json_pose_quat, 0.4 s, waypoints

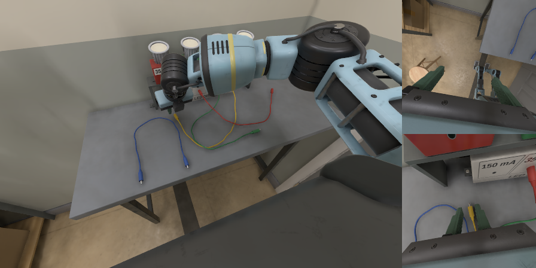R 630 -74 897, 45 4 -89, 11 -99 1, 28. L 350 328 1135, 0 0 -100, 0 -100 0, 110. Base. Head -20 51. Camera 199 -26 1263, 59 -22 -78, -35 -94 0
{"right": {"position": [0.630, -0.074, 0.897], "rotation": [0.007, -0.972, -0.053, -0.231], "gripper": 0.028}, "left": {"position": [0.350, 0.328, 1.135], "rotation": [0.000, -1.000, 0.000, 0.000], "gripper": 0.110}, "base": [0.000, 0.000, 0.000], "head": [-0.353, 0.891]}

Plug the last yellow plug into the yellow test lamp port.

{"right": {"position": [0.624, -0.076, 0.874], "rotation": [0.009, -0.971, -0.060, -0.231]}}
